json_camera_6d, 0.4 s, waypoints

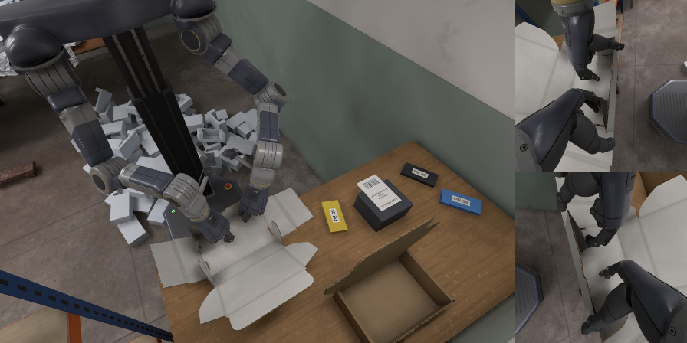R -142 184 841, -30 46 84, 89 46 7, 95, tips 17 -12 123, 23 96 127, 6 99 125, -10 41 59, -22 41 54. L -20 105 873, 7 27 96, 43 -88 21, 61, tips 15 -9 125, 24 -85 125, 6 -84 125, -10 -40 66, -21 -39 59. Base. Camera 1643, -8 -60 -79
{"right": {"position": [-0.142, 0.184, 0.841], "rotation": [0.354, -0.760, 0.545, 0.885, 0.460, 0.067], "gripper": 0.095, "thumb": [0.017, -0.012, 0.123], "index": [0.023, 0.096, 0.127], "middle": [0.006, 0.099, 0.125], "ring": [-0.010, 0.041, 0.059], "little": [-0.022, 0.041, 0.054]}, "left": {"position": [-0.020, 0.105, 0.873], "rotation": [-0.902, -0.393, 0.176, 0.425, -0.880, 0.214], "gripper": 0.061, "thumb": [0.015, -0.009, 0.125], "index": [0.024, -0.085, 0.125], "middle": [0.006, -0.084, 0.125], "ring": [-0.010, -0.040, 0.066], "little": [-0.021, -0.039, 0.059]}, "base": [0.000, 0.000, 0.000]}

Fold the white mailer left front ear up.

{"right": {"position": [-0.144, 0.188, 0.848], "rotation": [0.353, -0.764, 0.540, 0.880, 0.466, 0.085], "gripper": 0.080, "thumb": [0.015, -0.004, 0.126], "index": [0.024, 0.099, 0.126], "middle": [0.006, 0.098, 0.126], "ring": [-0.011, 0.041, 0.059], "little": [-0.021, 0.041, 0.055]}, "left": {"position": [-0.012, 0.098, 0.862], "rotation": [-0.903, -0.392, 0.175, 0.425, -0.877, 0.223], "gripper": 0.061, "thumb": [0.015, -0.009, 0.125], "index": [0.024, -0.085, 0.125], "middle": [0.006, -0.084, 0.125], "ring": [-0.010, -0.041, 0.066], "little": [-0.021, -0.039, 0.059]}, "base": [0.000, 0.000, 0.000]}
